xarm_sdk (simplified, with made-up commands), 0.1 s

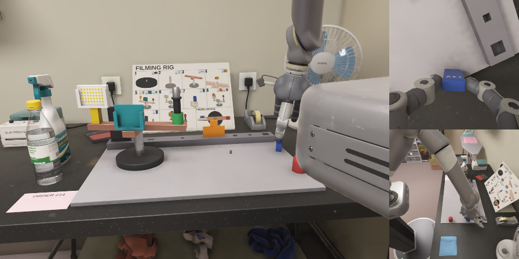R 557 -204 79, 14 7 -99, 67 -74 4, 31, tips 0 -29 176, 30 124 157, 0 25 178, -30 120 161. Camera -33 357 330, 87 -39 -30, -42 -91 -2
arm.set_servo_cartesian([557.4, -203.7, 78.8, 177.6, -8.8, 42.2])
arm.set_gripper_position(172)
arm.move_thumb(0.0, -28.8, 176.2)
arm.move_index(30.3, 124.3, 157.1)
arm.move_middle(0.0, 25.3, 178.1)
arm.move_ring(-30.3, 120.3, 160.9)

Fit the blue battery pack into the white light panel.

arm.set_servo_cartesian([557.4, -203.7, 79.7, 177.6, -8.8, 42.2])
arm.set_gripper_position(75)
arm.move_thumb(0.0, -13.8, 171.2)
arm.move_index(30.3, 117.6, 162.8)
arm.move_middle(0.0, 3.3, 170.1)
arm.move_ring(-30.3, 115.3, 164.8)
